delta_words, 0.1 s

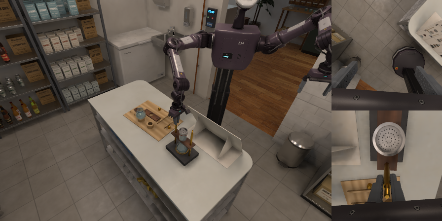R 69 841 877, 0 100 0, -68 0 -73, 13. L 769 553 804, 0 100 0, -97 0 23, 110. Base. Camera 1087, 0 65 76, 100 0 0

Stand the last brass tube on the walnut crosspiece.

R down 1 open 14 L right 0 tipaway 0 B500500500
